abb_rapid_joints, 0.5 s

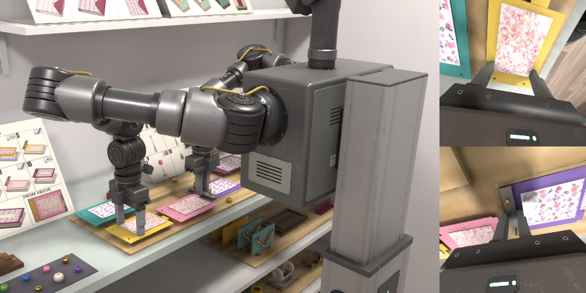R joints 95 0 -113 98 -67 3 5, 457 -15 851, 0 0 -100, 5 -100 0, 19. L joints 102 43 -124 127 -64 -8 82, 406 296 858, 0 0 -100, -100 -5 0, 74. Torso joints 718. Base. Camera -556 945 1466, 66 -68 -32, -71 -70 1
T_ROB_R: MoveAbsJ [95.4,-0.1,-112.6,97.9,-66.9,2.6,4.6], vmax, fine, tool0;
T_ROB_R: g_MoveTo 19.0;
T_ROB_L: MoveAbsJ [102.1,42.9,-123.8,126.9,-64.2,-7.6,82.3], vmax, fine, tool0;
T_ROB_L: g_MoveTo 73.9;
Set_torso [717.9];
Set_base [0.0,0.0,0.0];

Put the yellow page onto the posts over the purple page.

T_ROB_R: MoveAbsJ [95.3,0.0,-112.6,97.7,-66.9,2.6,4.3], vmax, fine, tool0;
T_ROB_R: g_MoveTo 34.0;
T_ROB_L: MoveAbsJ [107.4,34.7,-120.4,128.5,-65.6,-0.8,92.5], vmax, fine, tool0;
T_ROB_L: g_MoveTo 68.0;
